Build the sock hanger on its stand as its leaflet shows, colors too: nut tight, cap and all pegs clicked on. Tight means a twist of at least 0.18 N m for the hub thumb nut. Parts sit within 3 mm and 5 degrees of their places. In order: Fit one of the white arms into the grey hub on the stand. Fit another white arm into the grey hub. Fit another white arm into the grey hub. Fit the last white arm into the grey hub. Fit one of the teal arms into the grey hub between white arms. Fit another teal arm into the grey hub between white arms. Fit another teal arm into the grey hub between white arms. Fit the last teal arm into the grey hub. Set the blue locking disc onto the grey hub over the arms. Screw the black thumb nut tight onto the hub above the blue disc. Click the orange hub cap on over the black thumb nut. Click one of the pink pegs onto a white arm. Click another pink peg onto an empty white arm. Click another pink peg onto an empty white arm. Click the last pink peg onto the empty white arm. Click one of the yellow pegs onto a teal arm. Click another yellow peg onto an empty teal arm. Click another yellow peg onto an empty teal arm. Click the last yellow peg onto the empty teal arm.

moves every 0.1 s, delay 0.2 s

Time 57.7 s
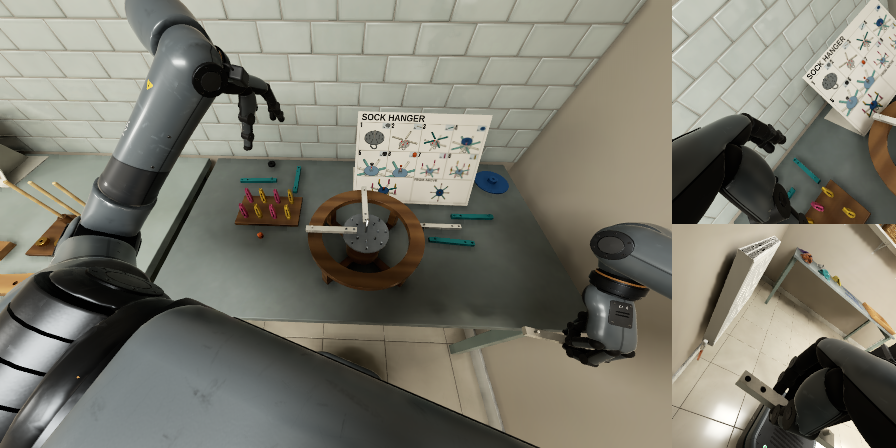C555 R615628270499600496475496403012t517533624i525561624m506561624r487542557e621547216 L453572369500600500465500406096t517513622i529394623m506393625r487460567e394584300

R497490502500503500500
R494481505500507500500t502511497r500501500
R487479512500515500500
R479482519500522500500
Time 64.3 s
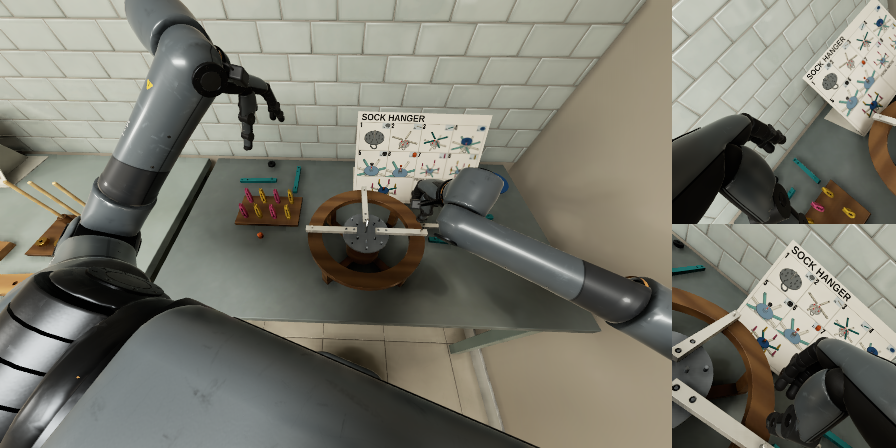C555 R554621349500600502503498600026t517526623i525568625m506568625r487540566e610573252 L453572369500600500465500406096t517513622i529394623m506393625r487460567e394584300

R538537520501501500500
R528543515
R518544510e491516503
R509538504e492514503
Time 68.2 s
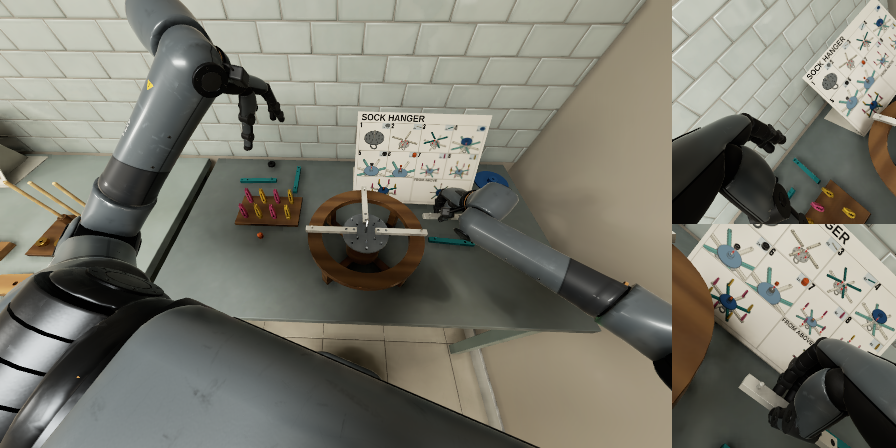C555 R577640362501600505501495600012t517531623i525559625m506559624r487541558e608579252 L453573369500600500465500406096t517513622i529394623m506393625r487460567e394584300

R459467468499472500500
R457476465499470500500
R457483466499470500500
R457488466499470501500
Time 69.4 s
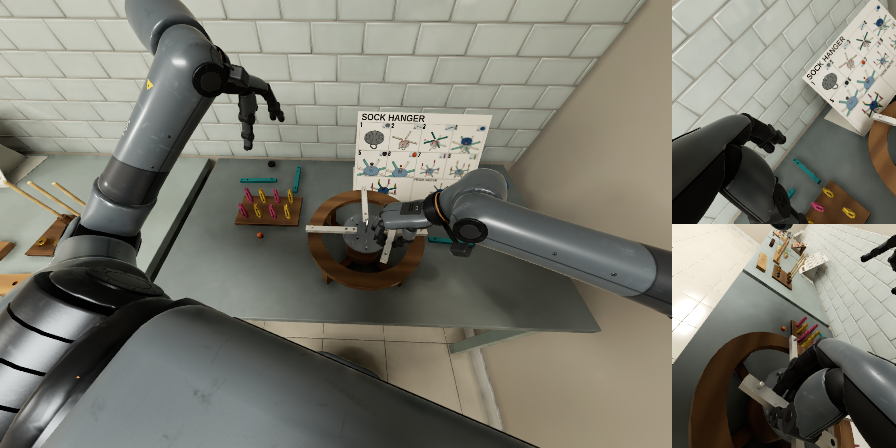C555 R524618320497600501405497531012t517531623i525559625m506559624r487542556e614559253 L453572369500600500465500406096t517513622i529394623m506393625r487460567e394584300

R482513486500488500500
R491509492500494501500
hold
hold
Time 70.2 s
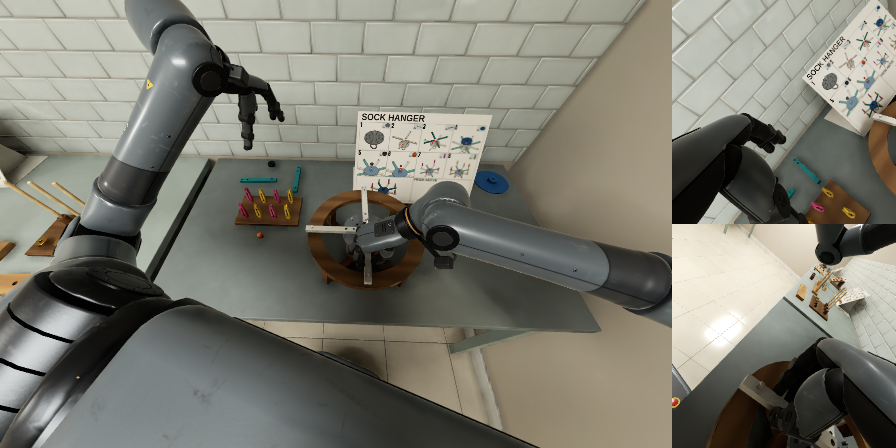C555 R513623312496600500400496506012t517531623i525559625m506559624r487542556e609564260 L453572369500600500465500406096t517513622i529394623m506393625r487460567e394584301

R501509499500499500500
R500507500
R500506500
R500505500
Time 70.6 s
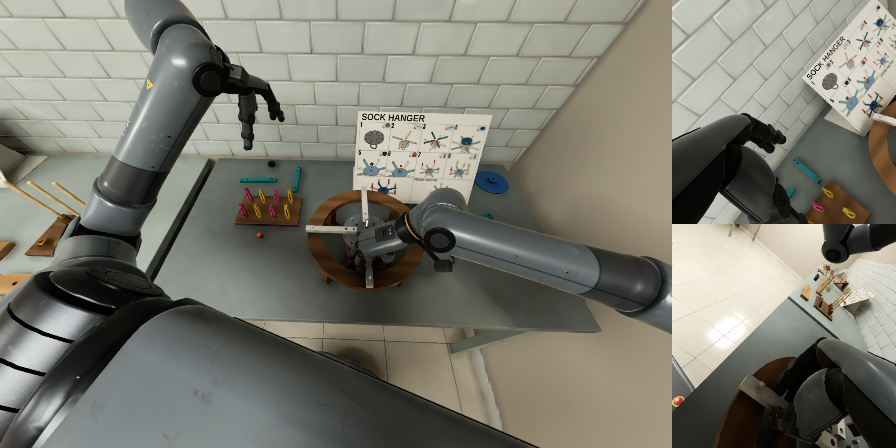C555 R514628311496600499400496504012t517531623i525559625m506559624r487542556e609565259 L453572369500600500465500406096t517513622i529394623m506393625r487460567e394584300

R500505500
R500505500
R500505500
R500503500
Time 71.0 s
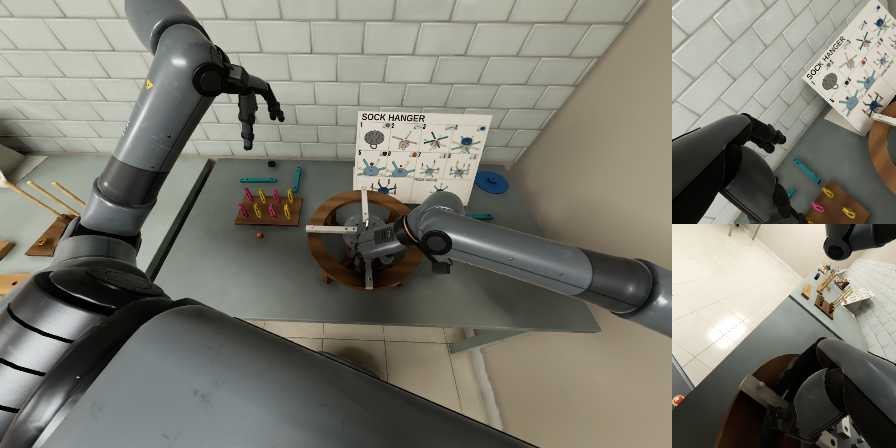C555 R514630312496600499400496504012t517531623i525559625m506559624r487542556e609567259 L453572369500600500465500406096t517513622i529394623m506393625r487460567e394584301

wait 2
Rt500505499i500497499m500498499
Rt501500500i500499500m500499500
Rt500499500i500501500m500501500
Rt500499500i500502500m500502500
Rt500498500i500503500m500503500
Rt500498500i500503500m500503500
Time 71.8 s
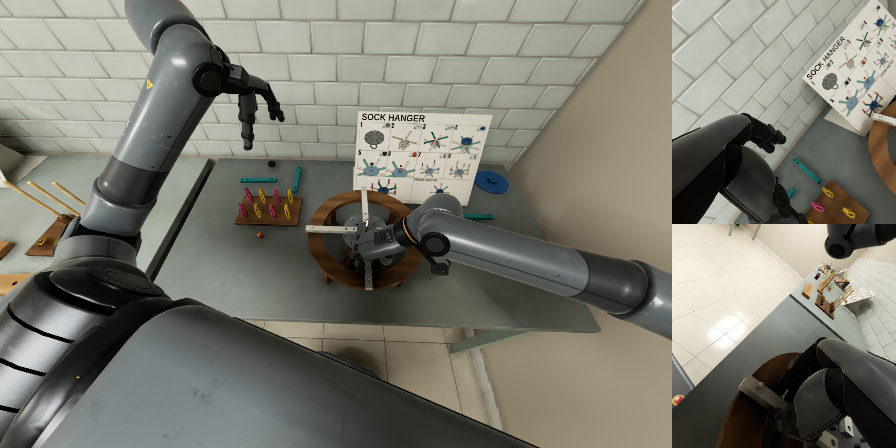C555 R514631312496600499400496504014t517530624i525560625m506560625r487542556e608567259 L453572369500600500465500406096t517513622i529394623m506393625r487460567e394584301

Rt500497500i500504500m500504500r500500501
Rt500499500i500504500r500499505
Rm500503500r500498506
Rr500498506
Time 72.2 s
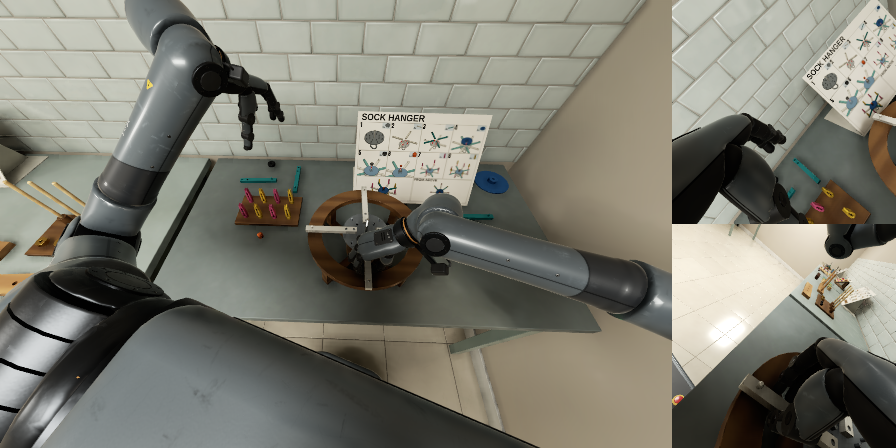C555 R514631312496600499400496504020t517527624i525564625m506564625r487542557e608567259 L453572369500600500465500406096t517513622i529394623m506393625r487460567e394584300

R501495500t500499500i500502500m500502500r500500505
R503486501500501500500r500500504
R511478505500507500500
R522474511500515500500t500499500
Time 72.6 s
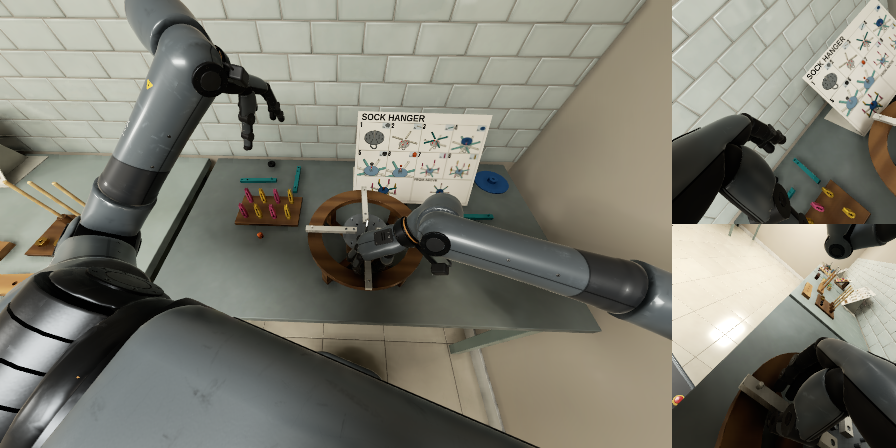C555 R514630312496600499400496504024t517527624i525567625m506567625r487540564e608567259 L453572369500600500465500406096t517513622i529394623m506393625r487460567e394584300

R533477516500522500500
R540483520500527500500e516480473
R543489522500529501500
R543494522500529500500
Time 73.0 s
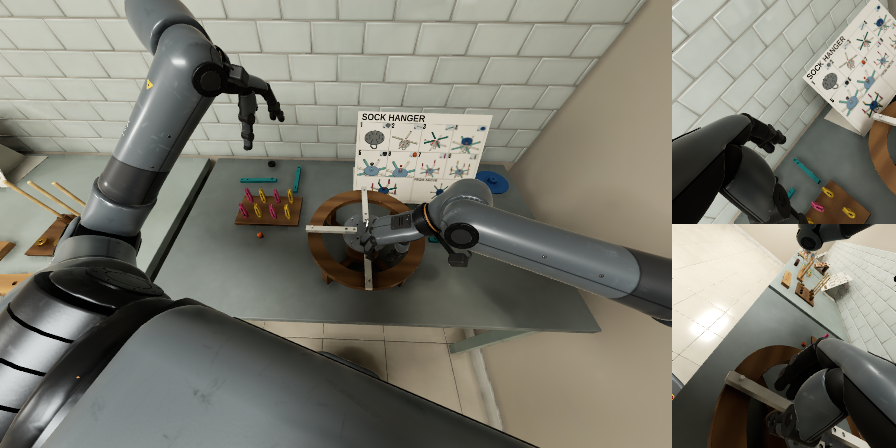C555 R523620316496600500403497524026t517526624i525568625m506568625r487540566e614561253 L453572369500600500465500406096t517513622i529394623m506393625r487460567e394584300

R543498522500529500500
R543501523501530500500
R544505523501530500500
R543509522500529500500
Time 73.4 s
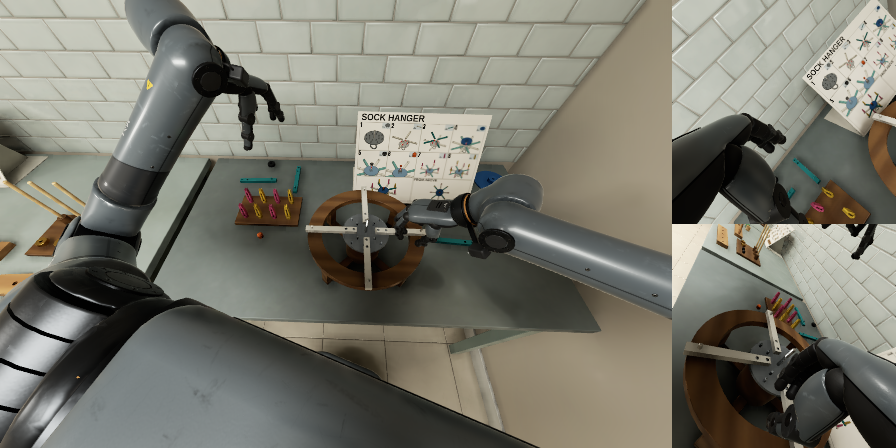C555 R542617326496600501423496564026t517526624i525568625m506568625r487540566e618556242 L453572369500600500465500406096t517513622i529394623m506393625r487460567e394584300

R543513523500529499500
R543518523500529499500
R543524523501529500500
R542532522501529499500
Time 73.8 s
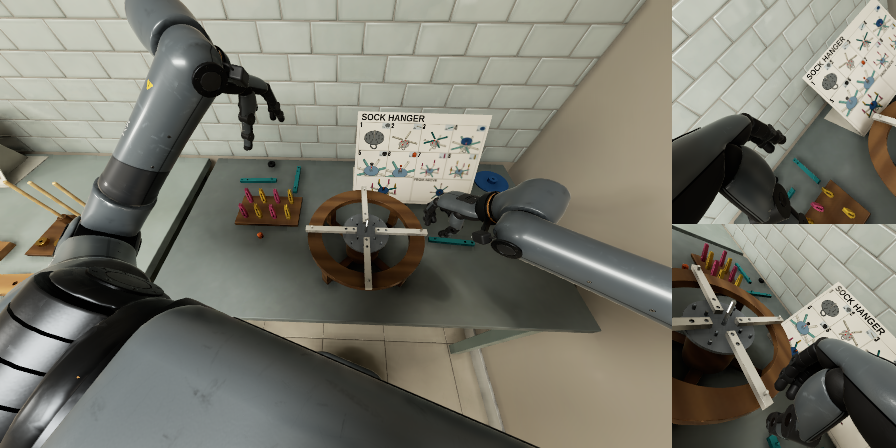C555 R562621336498600503458496591026t517526624i525568625m506568625r487540566e619559237 L453572369500600500465500406096t517513622i529394623m506393625r487460567e394584301

R536540519500525499500
R528546515500520499500
R517543510501513499500e489527506
R508536505501506499500
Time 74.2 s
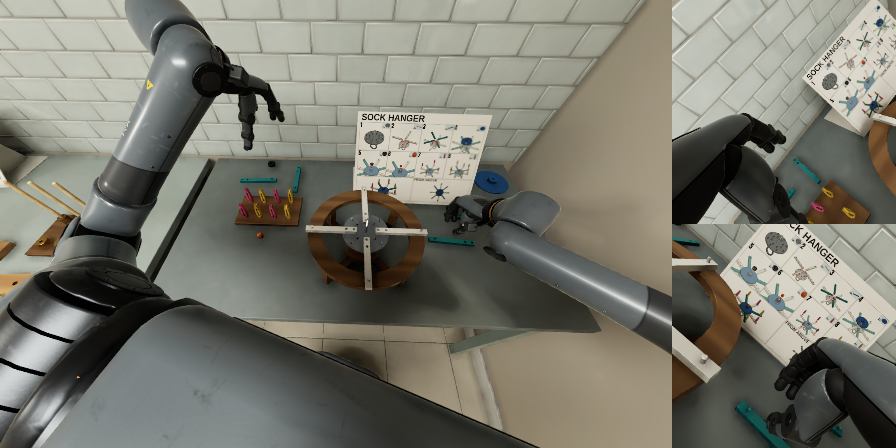C555 R580634345499600503499497600026t517526624i525568625m506568625r487540566e616570238 L453572369500600500465500406096t517513622i529394623m506393625r487460567e394584301

R502524501
R500511499500501500500
hold
hold
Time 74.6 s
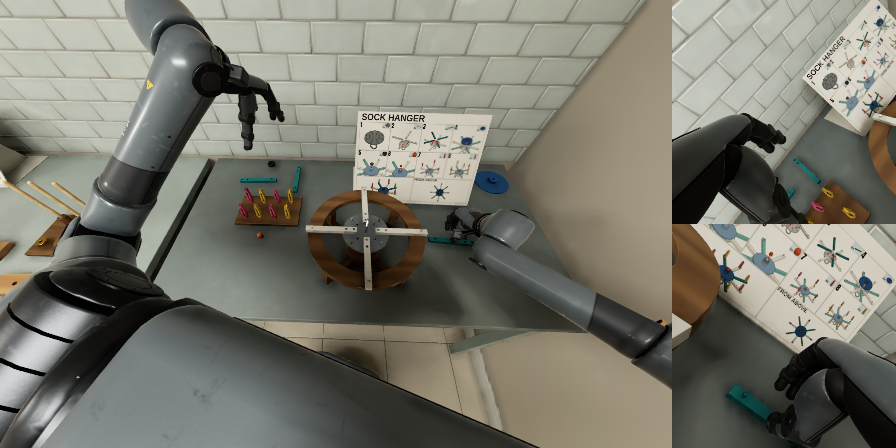C555 R585649348501600504511496599026t517526624i525568625m506568625r487540566e613579239 L453572368500600500465500406096t517513622i529394623m506393625r487460567e394584300

R499507501
R498514502500501500500
R498515501
R499513500
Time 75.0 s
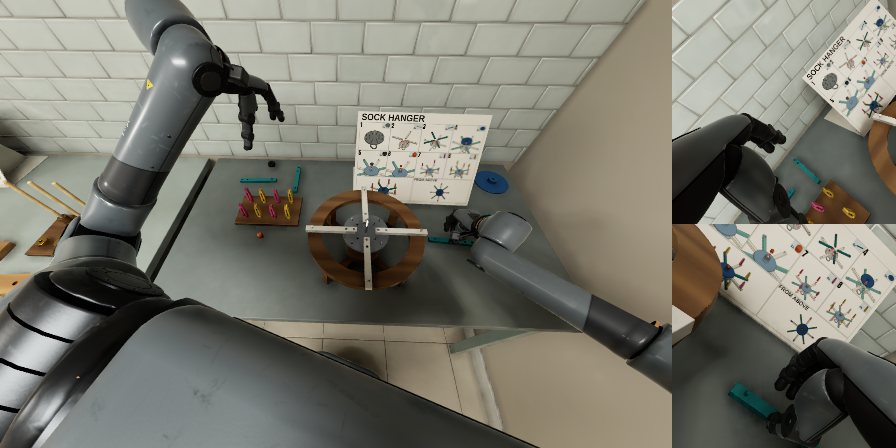C555 R585651348500600504512496599026t517526624i525568625m506568625r487540566e612580240 L453572369500600500465500406096t517513622i529394623m506393625r487460567e394584301

R500510500
R500508500t500503500i500496500m500497500
R500505500t500505500i499494500m500495500
R500503500t500505500i499494500m500495500
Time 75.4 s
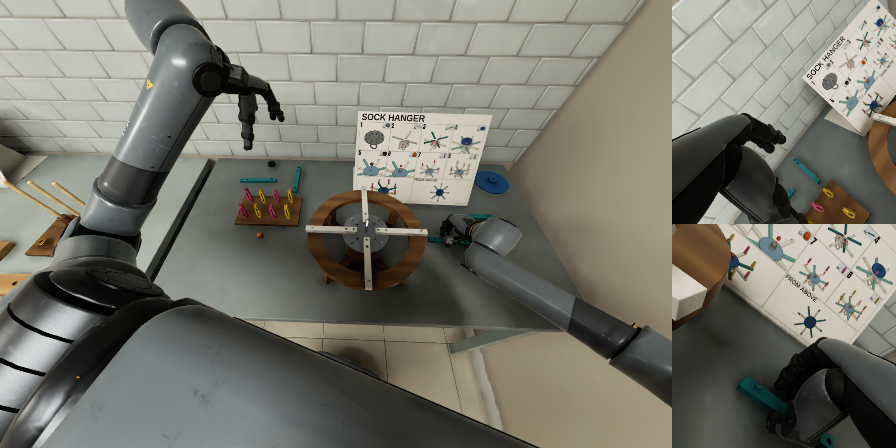C555 R584657348500600504513496599026t517526624i525568625m506568625r487540566e610583240 L453572369500600500465500406096t517513622i529394623m506393625r487460567e394584300

R500502500t500505500i499494500m500495500
Rt500505500i499494500m500495500
Rt500505500i499493500m500495500
Rt501502499i500497499m500499499
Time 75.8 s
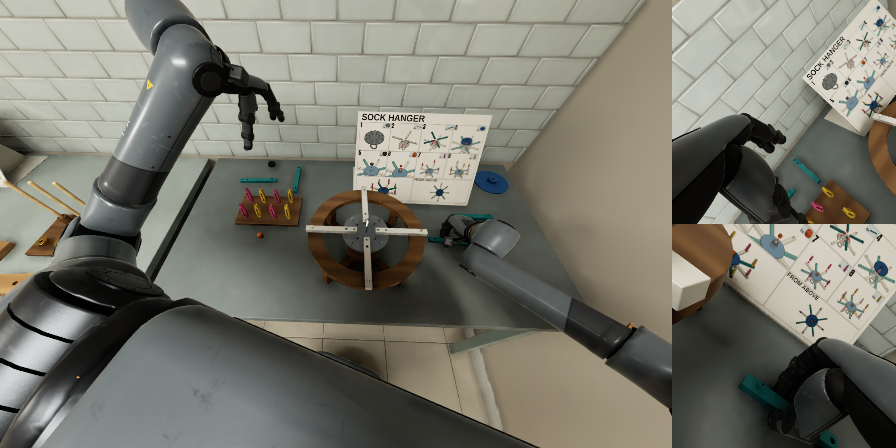C555 R584658348500600504513496599016t516530624i525561625m506562625r487540566e610584241 L453572369500600500465500406096t517513622i529394623m506393625r487460567e394584301

Rt501507498i500497498m500499499
Rt501511497i500495498m500497498r500500498
Rt501514496i500494498m500496498r500500497
Rt501512497r500500497
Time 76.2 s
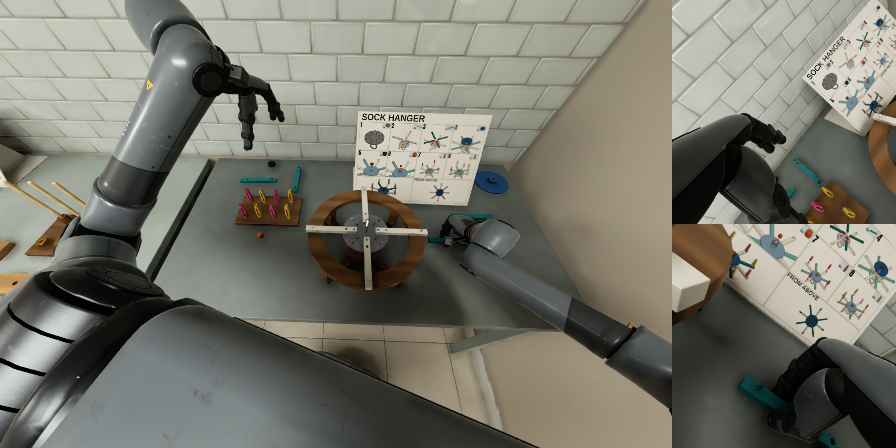C555 R584658348500600504513496599013t516530624i525559625m506560624r487540566e610584241 L453572369500600500465500406096t517513622i529394623m506393625r487460567e394584301

Ri499493498m500495498r500500497
R501500500t502512497r500500497
R501497500r500500497
R500489500
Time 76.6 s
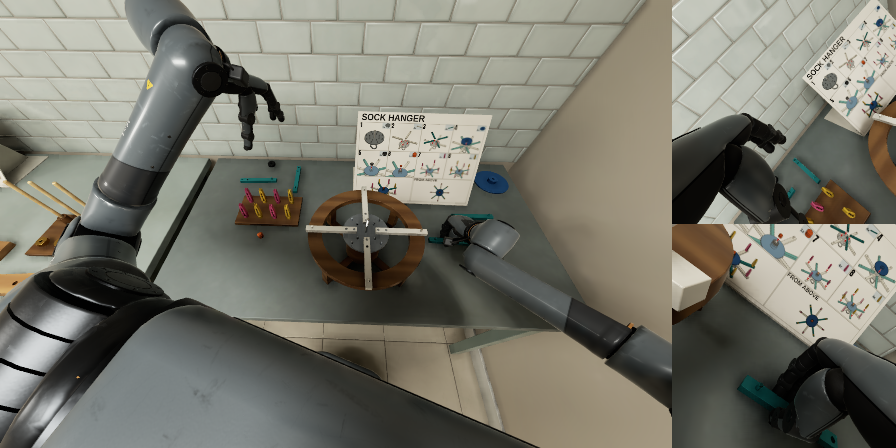C555 R584658348500600504513496599012t516531624i525559625m506560624r487540563e610584241 L453572369500600500465500406096t517513622i529394623m506393625r487460567e394584301

R499478500r500501497
R498465499
R494455498500498500500e512474499
R485450495500496500500r500501498
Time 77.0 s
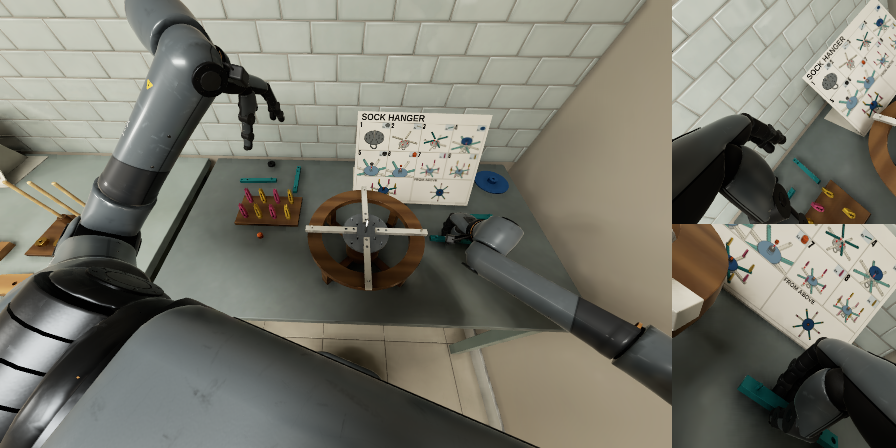C555 R584653348500600504513496599012t516531624i525559625m506560624r487540559e611582240 L453572369500600500465500406096t517513622i529394623m506393625r487460567e394584300

R476448493500493500500
R466452490499490500500
R458457487499489500500
R452465485499487500500
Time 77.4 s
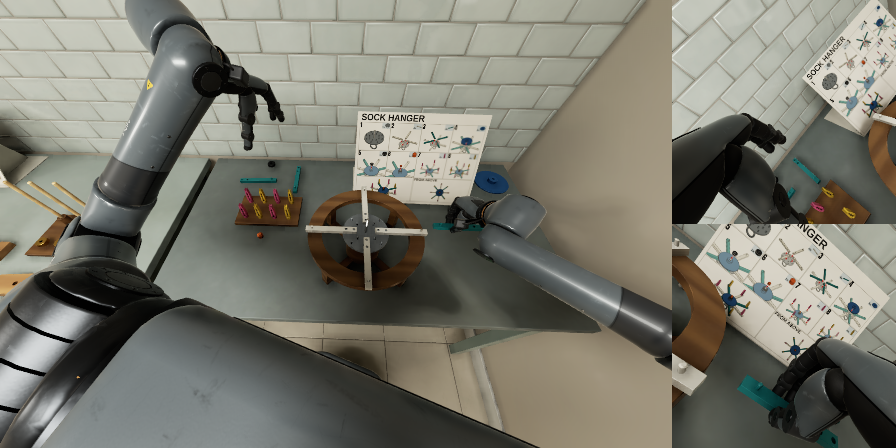C555 R578632346500600505507495600012t516531624i525559625m506560624r487542557e615571239 L453573369500600500465500406096t517513622i529394623m506393625r487460567e394584300

R448471484500486500500
R445477484500485500500e497495515
R444482483499485500500e494497520
R443487483499484500500e491502523
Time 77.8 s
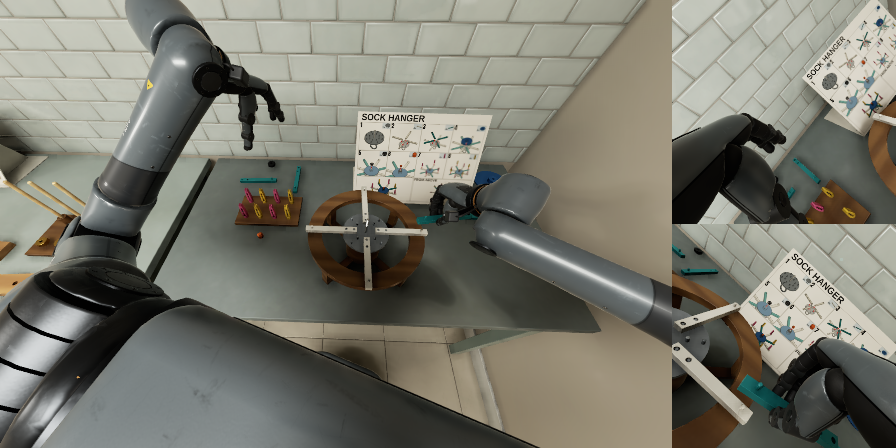C555 R558616340500600504488496599012t516531624i525559625m506560624r487542556e616566242 L453573369500600500465500406096t517513622i529394623m506393625r487460567e394584300

R442492483499484500500e488505526
R441496482499484500500
R441500482500484501500
R442505482500484501500
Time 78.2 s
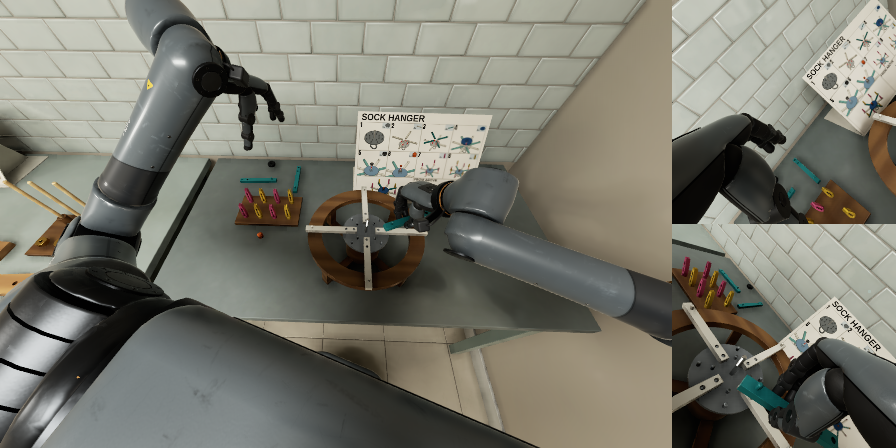C555 R533610333499600503465497594012t516531624i525559625m506560624r487542556e613567251 L453572369500600500465500406096t517513622i529394623m506393625r487460567e394584301

R444510483500485500500
R450517485500486500500
R458522487500488501500
R472524492500493501500
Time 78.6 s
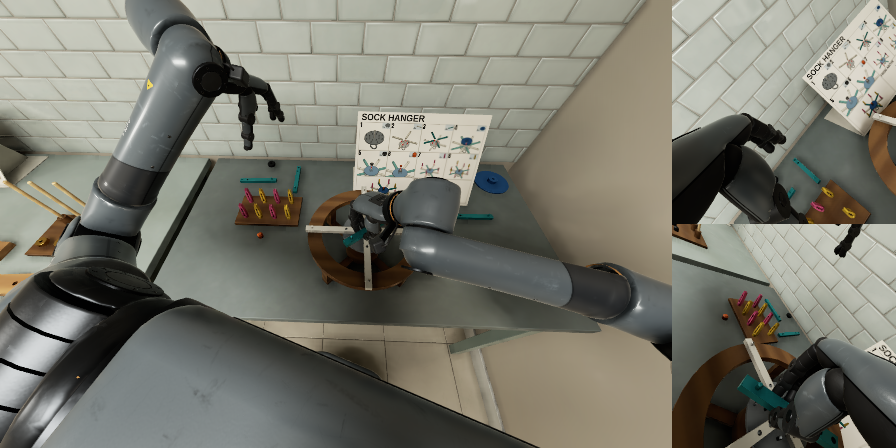C555 R507613326499600503444497583012t516531624i525559625m506560624r487542556e603573264 L453572369500600500465500406096t517513622i529394623m506393625r487460567e394584301

R486522496500496501500e491510503
R496513498
R500504499
hold
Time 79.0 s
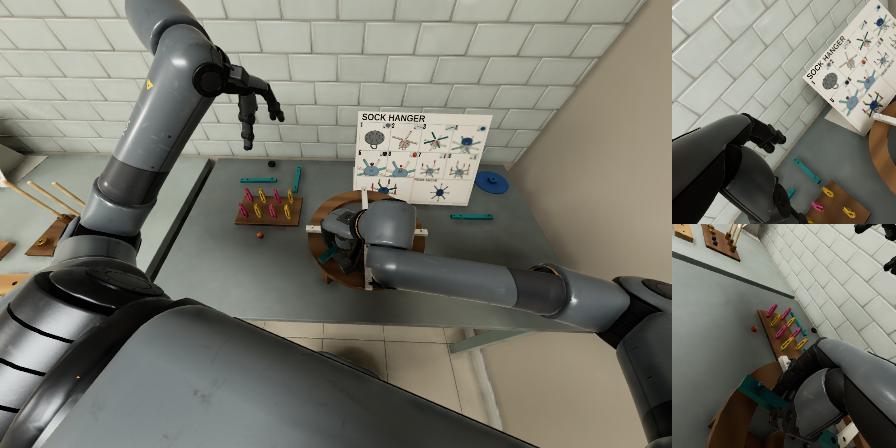C555 R494622322498600502434497575012t516531624i525559625m506560624r487542556e596579269 L453573369500600500465500406096t517513622i529394623m506393625r487460567e394584300

hold
R500505500499501500500
R500510500
R500511500499500500500
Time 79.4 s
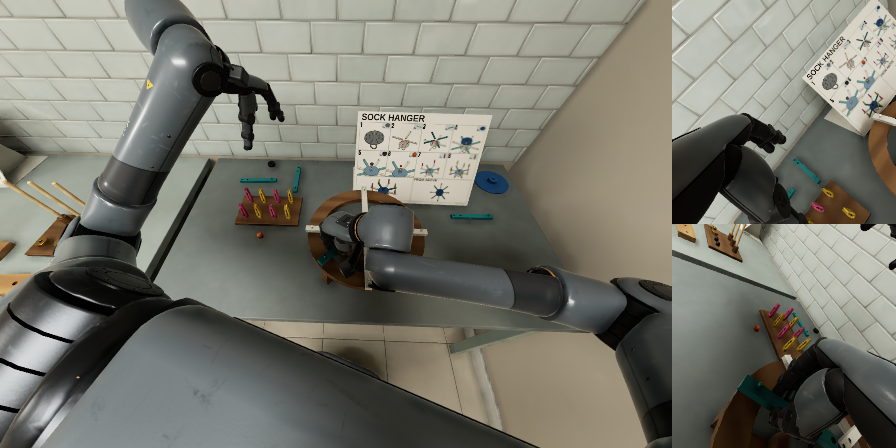C555 R494623321497600502434497575012t516531624i525559625m506560624r487542556e596579269 L453572369500600500465500406096t517513622i529394623m506393625r487460567e394584300

R500509500
R500507500
R500505500
R500505500m500496499r500501500
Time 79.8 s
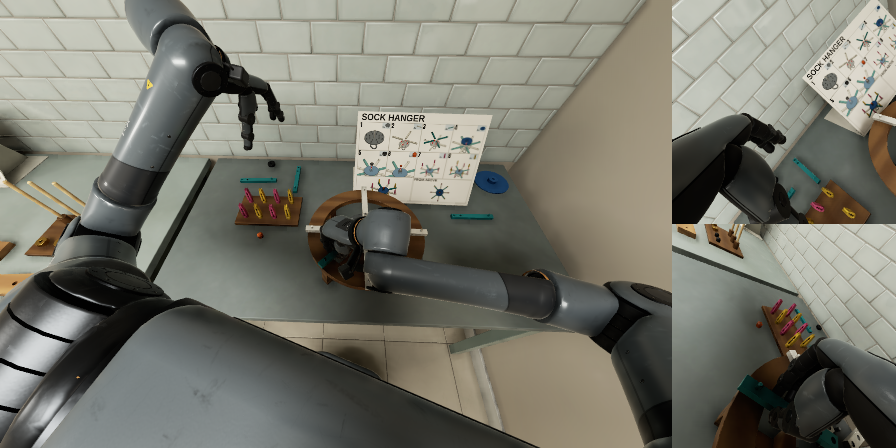C555 R494628321497600501434498575012t516531624i525559625m506560624r487542556e595581268 L453572369500600500465500406096t517513622i529394623m506393625r487460567e394584300

R500506500
R500506500
R500505499
R500503499
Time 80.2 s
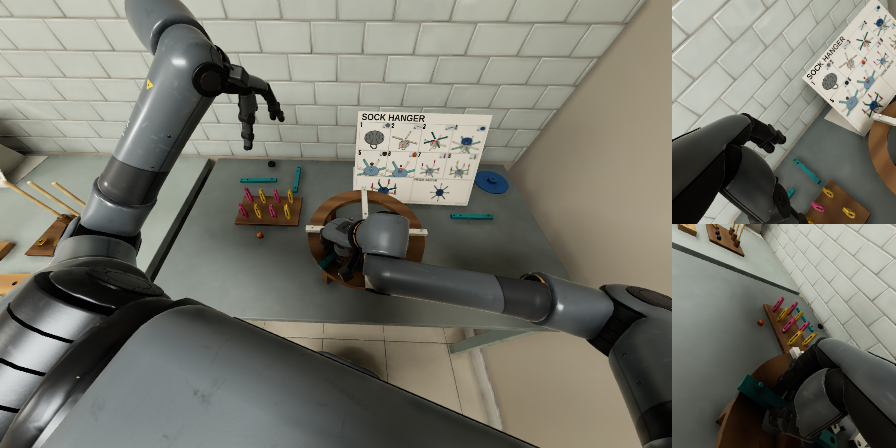C555 R494630322497600501434498575012t516531624i525559625m506560625r486543556e595582267 L453572369500600500465500406096t517513622i529394623m506393625r487460567e394584300

hold
hold
Rt501506499i500496499m500498499
Rt501500500i500499500m500499500
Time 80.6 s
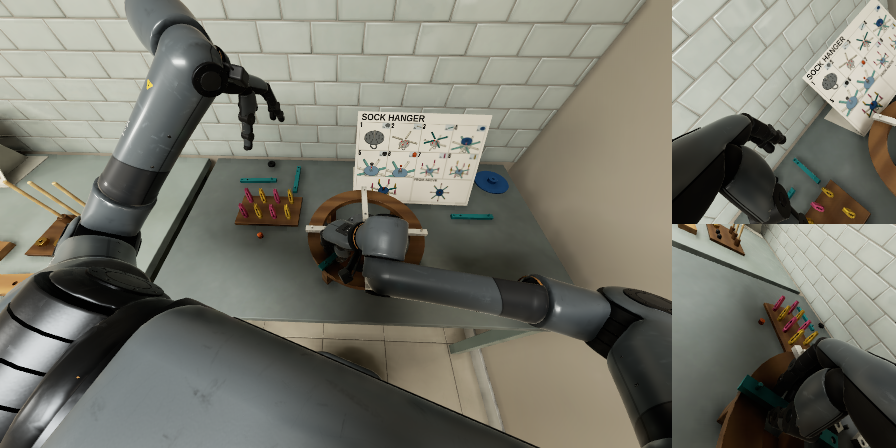C555 R494631321497600501434498575012t516531624i525559625m506560625r486543556e595583267 L453572369500600500465500406096t517513622i529394623m506393625r487460567e394584301

Rt500499500i500501500m500501500
Rt500499500i500502500m500502500
Rt500498500i500503500m500503500
Rt500498500i500503500m500503500
Rt500496500i501508500m500505500r500499504
Rt500498500i501508499r500499505
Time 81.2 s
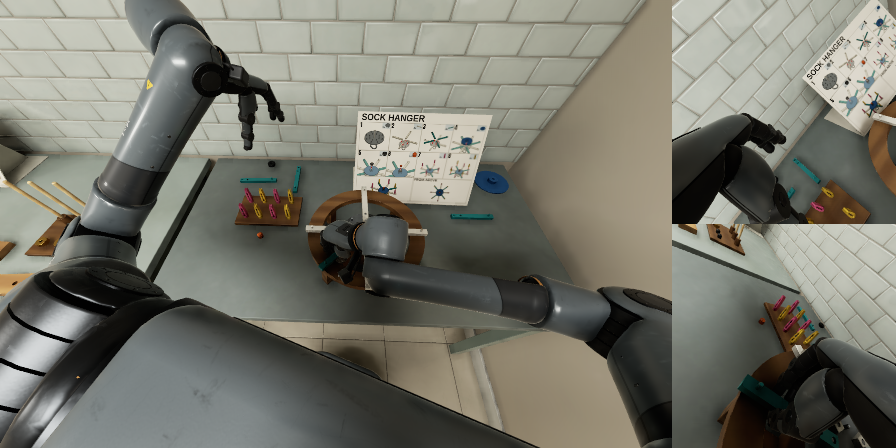C555 R494632321497600501434498575016t516529624i525561625m506562625r486543556e595583267 L453572369500600500465500406096t517513622i529394623m506393625r487460567e394584300

Rr500499505
Rt501501500i500500499r500499505
R502495500500501500500t501499500i500499500m500502500r500499505
R506486499
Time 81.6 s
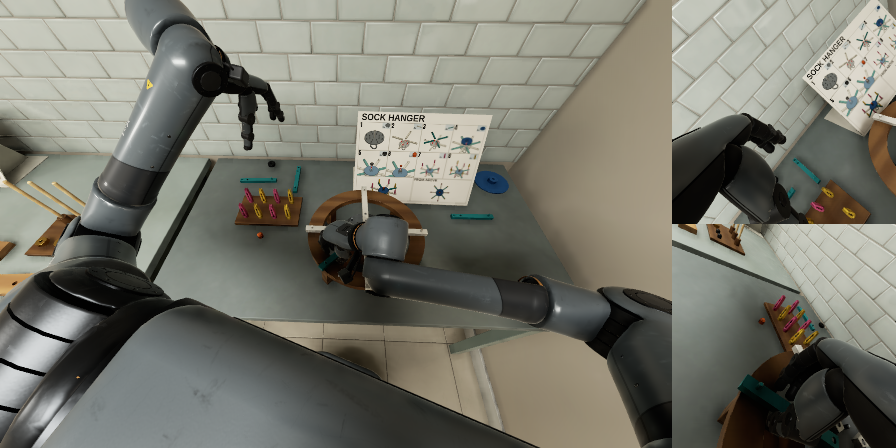C555 R494632321497600501434498575025t516526624i526569625m506567625r487542561e595583267 L453572369500600500465500406096t517513622i529394623m506393625r487460567e394584300

R517481498500503500500m500501500
R533480498500506500500r500500501
R548483499500509500500e531481473
R558487503500511500500e533478466
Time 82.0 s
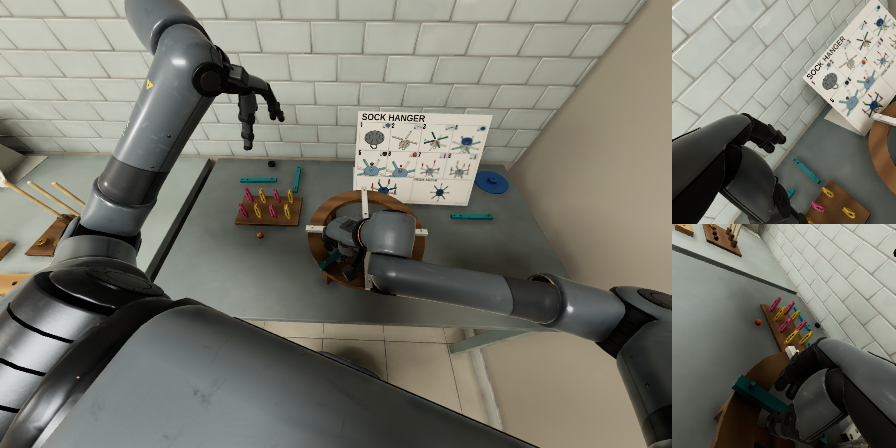C555 R497627321497600501436498577026t517525624i525568624m506568625r487541566e598581265 L453572369500600500465500406096t517513622i529394623m506393625r487460567e394584300

R561492508500511500500e529477464
R561496512500511499500
R561498515500511499500
R561501518500511500500
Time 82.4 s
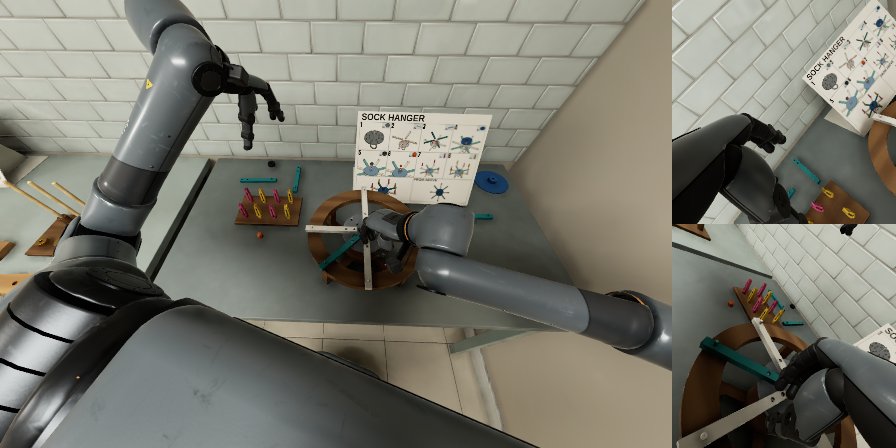C555 R521621322497600502449497586026t517525624i525568624m506568625r487541567e611572251 L453572369500600500465500406096t517513622i529394623m506393625r487460567e394584301

R560502522500511500500
R559504524500511499500
R557506526501511499500
R556508528501510500500e502492497
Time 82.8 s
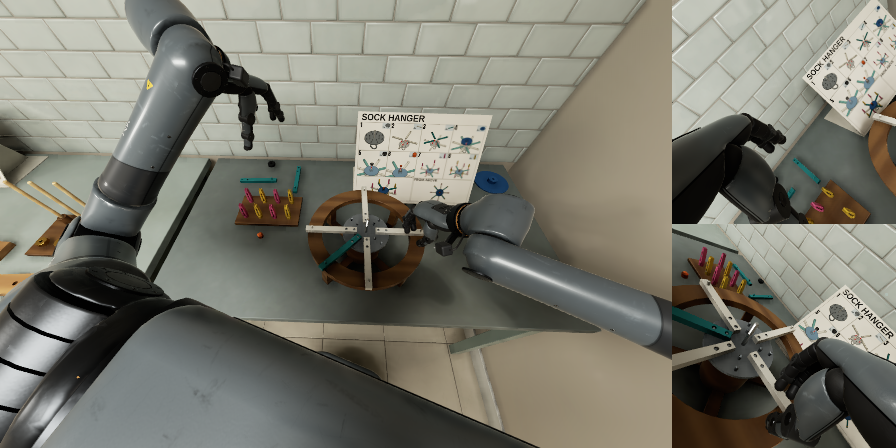C555 R548621330498600502464497593026t517525624i525568624m506568625r487541567e618564239 L453572369500600500465500406096t517513622i529394623m506393625r487460567e394584301

R555509531500510500500
R555510533500510499500
R552513534501510499500
R550516535501509499500
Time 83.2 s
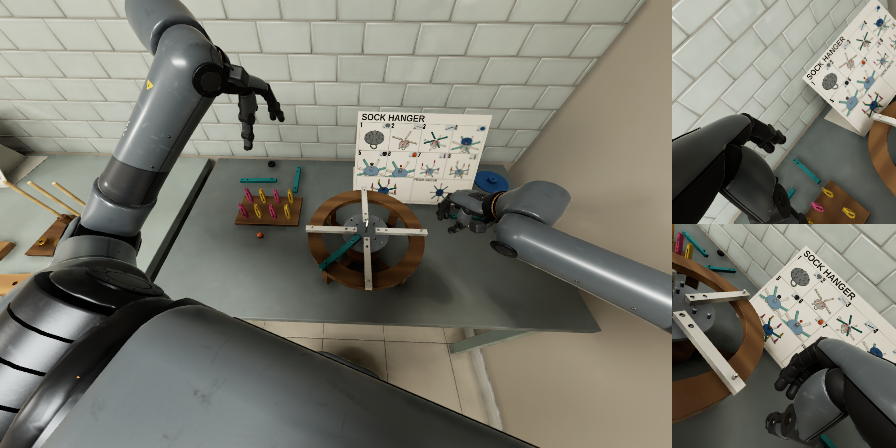C555 R573624342498600503478497598026t517525624i525568624m506568625r487541567e619561238 L453572369500600500465500406096t517513622i529394623m506393625r487460567e394584301

R548520535501509499500
R545523536501509500500
R541528535500508500500
R534532532501506499500
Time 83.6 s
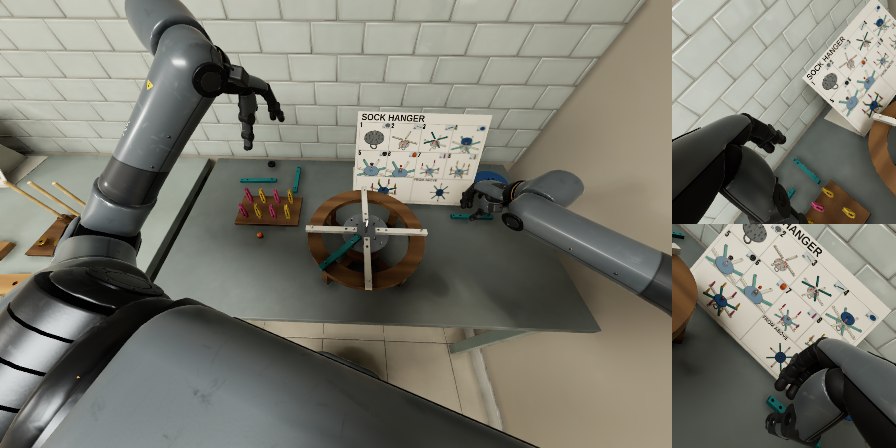C555 R595631357499600503492497600026t517525624i525568624m506568625r487541567e616564245 L453572369500600500465500406096t517513622i529394623m506393625r487460567e394584300

R524533524501504499500
R513531513501503499500e484513519
R505522506
R500510502
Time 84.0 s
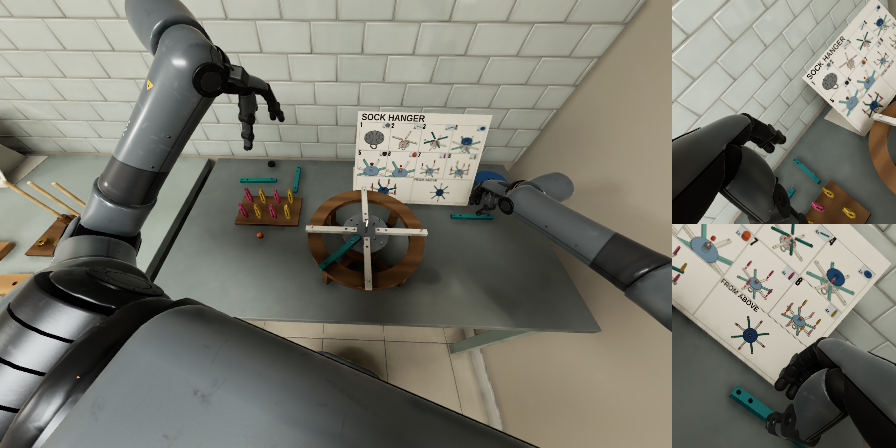C555 R610644370499600503502497600026t517525624i525568624m506568625r487541567e608571258 L453573368500600500465500406096t517513622i529394623m506393625r487460567e394584300

hold
hold
hold
R499507501
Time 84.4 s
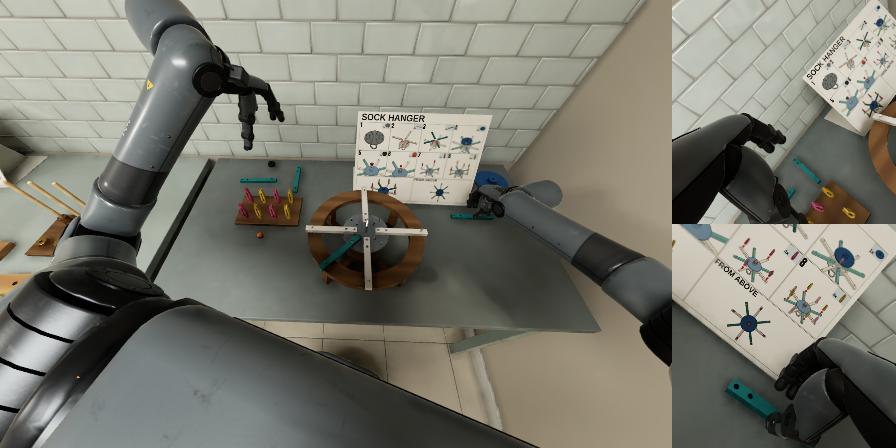C555 R612650372500600504503496600026t517525624i525568624m506568625r487541567e605574261 L453572369500600500465500406096t517513622i529394623m506393625r487460567e394584300

R498513503499500499500
R497515502
R499512501
R500511500
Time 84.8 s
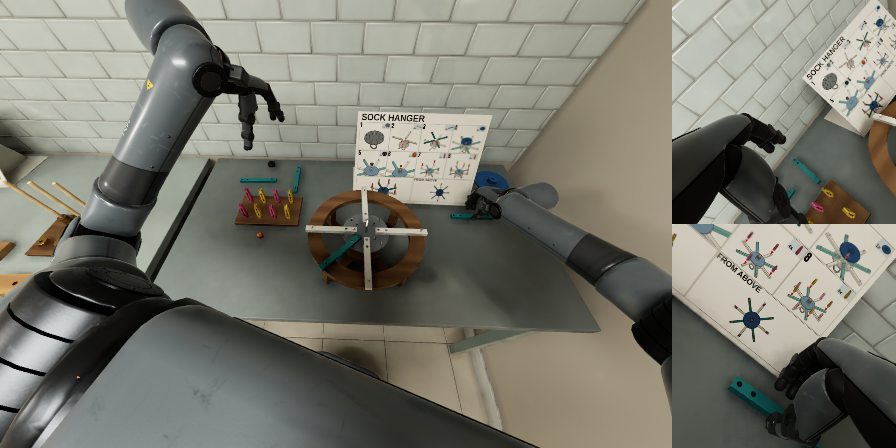C555 R611653372500600504503496600026t517525624i525568624m506568625r487541567e603575263 L453572369500600500465500406096t517513622i529394623m506393625r487460567e394584301

R500508500t500504500i500498500m500497500
R500505500t500506500i500496500m500495500
R500503500t500506500i500496500m500495500
Rt500506500i500495500m500494500
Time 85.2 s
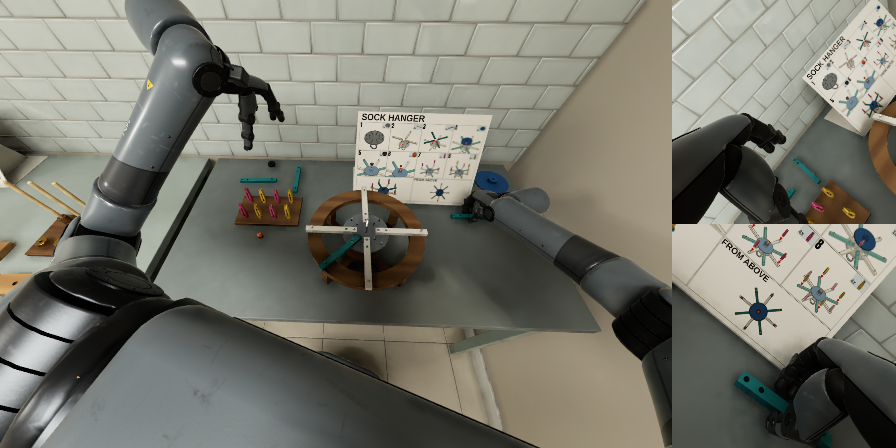C555 R611657373501600503503497600025t517526624i525567625m506568625r487541567e601577264 L453572369500600500465500406096t517513622i529394623m506393625r487460567e394584300

Rt500506499i500495500m500494500
Rt500507499i500495500m500494499
Rt500503499i500499500m500499499
Rt500507498i500499499m500498498
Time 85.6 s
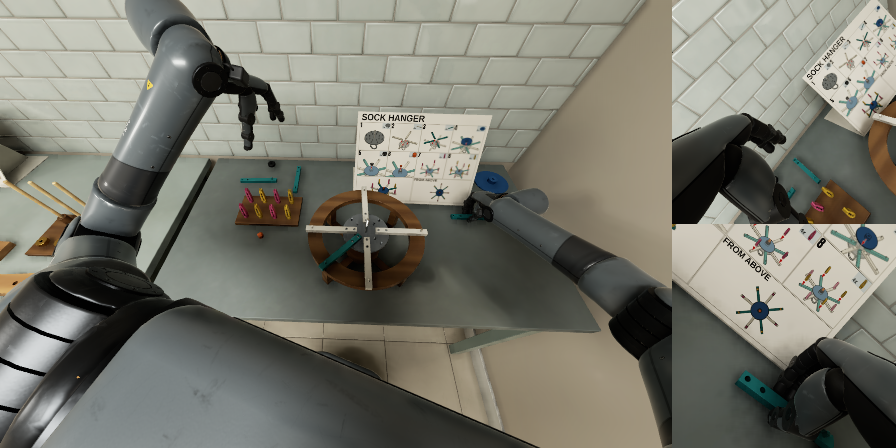C555 R611658373501600503503496600014t517531624i525562625m506561625r487541567e601578265 L453572369500600500465500406096t517513622i529394623m506393625r487460567e394584301

Rt501511497i500497499m500496498r500500497
Rt501513496i500495498m500494498
Rr500500497
Rr500500497
R500500500t501511497r500500497
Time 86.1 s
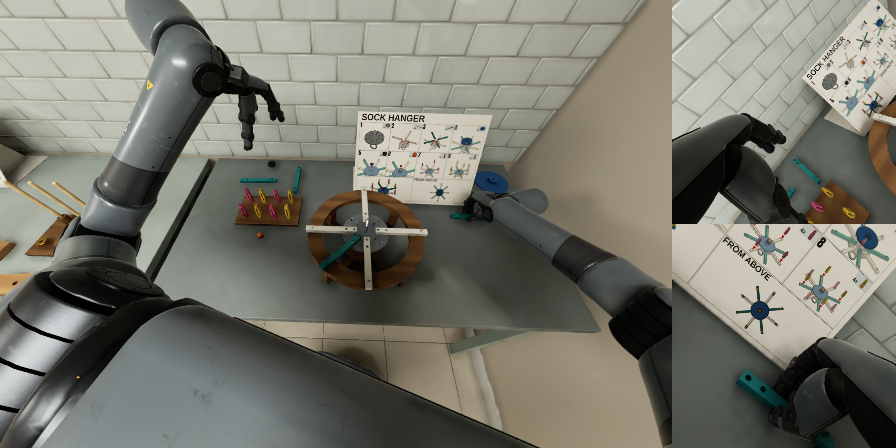C555 R611658373501600503503497600012t517533624i525561625m506560625r487541564e601578264 L453572369500600500465500406096t517513622i529394623m506393625r487460567e394584301

R500497500r500500497
R500488500
R499477499r500501497
R492464498500498500500
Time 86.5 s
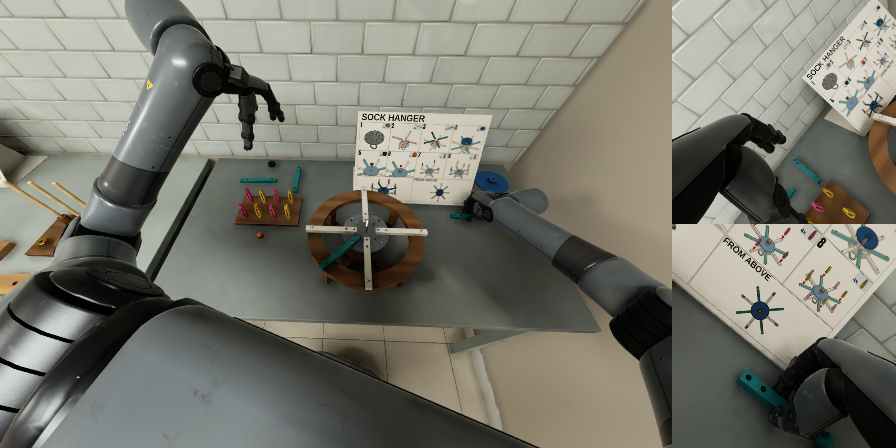C555 R611658373501600503503497600012t517533624i525561624m506560625r487541561e601577264 L453573369500600500465500406096t517513622i529394623m506393625r487460567e394584300

R485455496500495500500
R473452494500492500500r500501498e517475488
R462454492500489500500
R453459490500487500500
